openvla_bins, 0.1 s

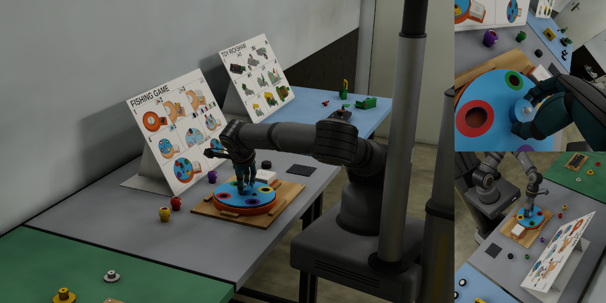R 48 97 1704, -1 93 38, 40 -34 85, 37, tips 13 15 105, 20 65 106, 5 64 106. Base. Camera 761, 0 -93 -36

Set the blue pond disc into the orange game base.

128 128 128 128 128 128 155 128 128 128 128 128 128 128 128 128 128 128 128
